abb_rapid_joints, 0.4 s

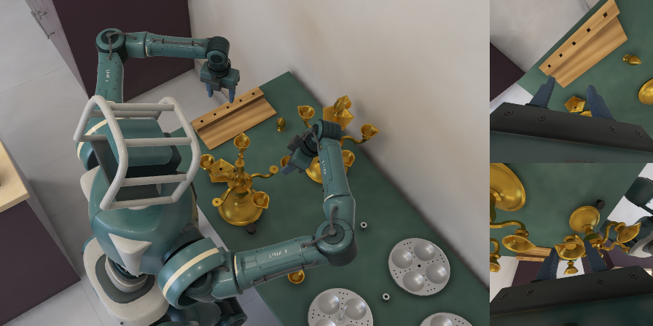R joints 108 26 -104 88 -51 76 -65, 445 -33 1007, -23 33 -91, -85 -52 3, 46. L joints 92 64 -91 105 91 -91 -103, 443 317 936, 0 -1 -100, 59 -80 1, 59. Torso joints 359. Base. Camera -124 -665 2403, 29 43 -86, 83 -56 0
T_ROB_R: MoveAbsJ [107.8,26.3,-103.6,88.1,-51.5,76.2,-65.4], vmax, fine, tool0;
T_ROB_R: g_MoveTo 46.4;
T_ROB_L: MoveAbsJ [91.9,64.3,-90.5,105.2,91.3,-90.6,-102.7], vmax, fine, tool0;
T_ROB_L: g_MoveTo 59.0;
Set_torso [359.0];
Set_base [0.0,0.0,0.0];

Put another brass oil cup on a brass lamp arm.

T_ROB_R: MoveAbsJ [107.5,23.6,-103.7,90.0,-52.5,73.5,-61.1], vmax, fine, tool0;
T_ROB_R: g_MoveTo 42.4;
Set_base [-0.1,0.0,0.0];
